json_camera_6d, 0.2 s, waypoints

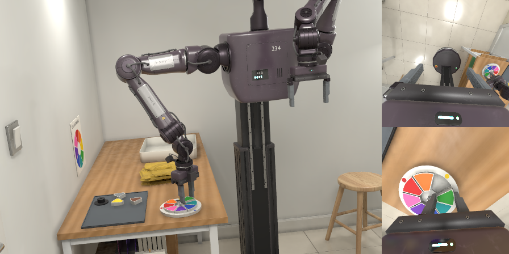R -15 277 1703, 8 97 22, 66 -22 72, 43. L 398 -87 1467, 8 97 23, -98 12 -14, 110. Base. Camera 678, -8 -97 -22
{"right": {"position": [-0.015, 0.277, 1.703], "rotation": [-0.745, -0.090, 0.661, 0.662, -0.221, 0.716], "gripper": 0.043}, "left": {"position": [0.398, -0.087, 1.467], "rotation": [0.162, 0.211, -0.964, -0.983, 0.118, -0.140], "gripper": 0.110}, "base": [0.000, 0.000, 0.000]}

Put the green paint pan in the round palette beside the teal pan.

{"right": {"position": [-0.014, 0.281, 1.704], "rotation": [-0.745, -0.090, 0.661, 0.662, -0.221, 0.717], "gripper": 0.041}, "left": {"position": [0.398, -0.087, 1.467], "rotation": [0.162, 0.210, -0.964, -0.983, 0.117, -0.140], "gripper": 0.110}, "base": [0.000, 0.000, 0.000]}
